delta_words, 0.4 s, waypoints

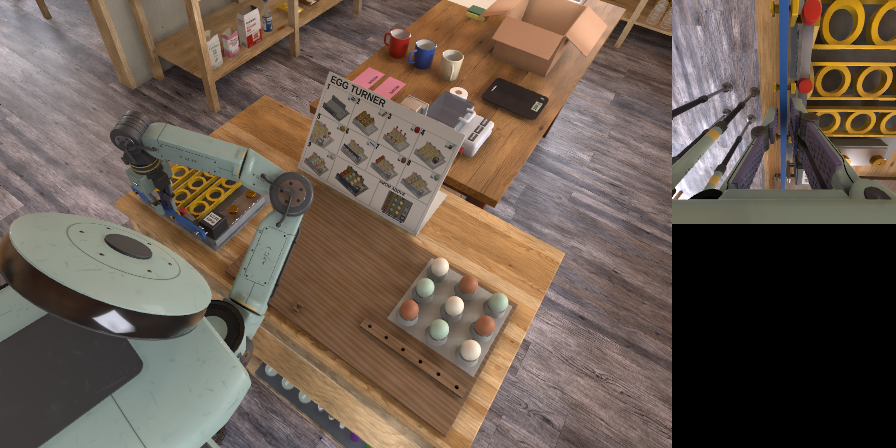R -404 892 718, 0 100 0, 57 0 82, 15. Base. Camera 985, 3 80 60, 100 -4 0

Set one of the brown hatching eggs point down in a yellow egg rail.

R right 59 up 42 near 25 cw 4 open 40 B500500500
